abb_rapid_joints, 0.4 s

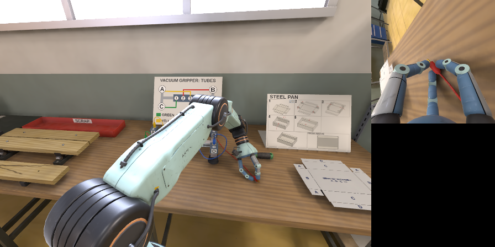R joints 25 72 51 -34 88 -39, 431 -366 17, -67 -33 -67, 60 29 -74, 16, tips 0 -17 147, 14 6 146, -14 6 146. Torso joints 316. Base. Camera -146 -159 578, 87 14 -47, 14 -99 -3
MoveAbsJ [24.7,72.5,50.8,-33.7,87.5,-38.9], vmax, fine, tool0;
g_MoveTo 15.9;
Set_thumb [0.0,-16.5,146.5];
Set_index [14.2,6.4,146.1];
Set_middle [-14.4,6.3,146.3];
Set_torso [316.1];
Set_base [0.0,0.0,0.0];

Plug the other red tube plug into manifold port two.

MoveAbsJ [24.7,72.9,50.4,-33.7,87.6,-39.0], vmax, fine, tool0;
g_MoveTo 0.0;
Set_thumb [0.0,-10.4,143.5];
Set_index [7.2,4.1,143.0];
Set_middle [-6.4,3.7,142.4];
